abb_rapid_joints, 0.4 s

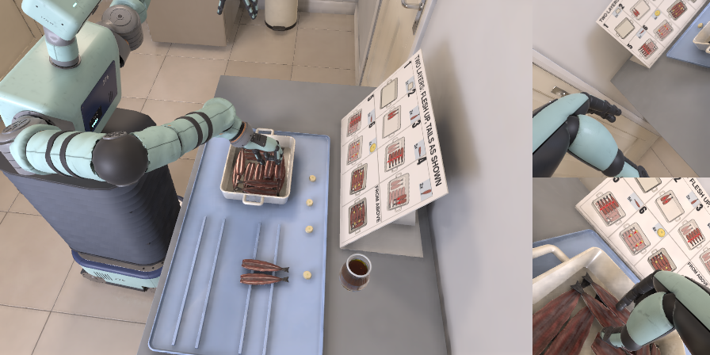R joints 124 45 -106 104 -142 69 -101, 603 -34 30, 14 1 -99, 99 7 14, 15, tips 13 20 105, 12 60 105, 6 36 58. L joints 91 112 -38 126 131 -97 75, 434 323 225, 0 0 -100, -100 0 0, 81, tips 13 10 103, 18 -89 104, 3 -90 105. Torso joints 139. Base. Camera 725 -654 827, -12 58 -81, 98 20 0
T_ROB_R: MoveAbsJ [124.1,45.4,-106.5,104.1,-141.8,68.7,-100.7], vmax, fine, tool0;
T_ROB_R: g_MoveTo 15.0;
T_ROB_R: Set_thumb [12.6,20.3,104.8];
T_ROB_R: Set_index [12.3,59.7,105.0];
T_ROB_R: Set_middle [5.6,36.2,58.5];
T_ROB_L: MoveAbsJ [90.6,112.2,-38.4,125.7,130.8,-97.2,74.9], vmax, fine, tool0;
T_ROB_L: g_MoveTo 80.6;
T_ROB_L: Set_thumb [12.8,10.3,103.3];
T_ROB_L: Set_index [17.8,-89.1,104.2];
T_ROB_L: Set_middle [3.4,-89.6,105.2];
Set_torso [139.5];
Set_base [0.0,0.0,0.0];

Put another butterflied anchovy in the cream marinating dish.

T_ROB_R: MoveAbsJ [127.2,47.3,-106.0,105.2,-138.5,70.6,-102.8], vmax, fine, tool0;
T_ROB_R: g_MoveTo 17.1;
T_ROB_R: Set_thumb [12.6,18.1,104.8];
T_ROB_R: Set_index [12.8,58.7,105.0];
T_ROB_R: Set_middle [5.6,36.2,60.0];
Set_base [0.0,0.2,0.0];
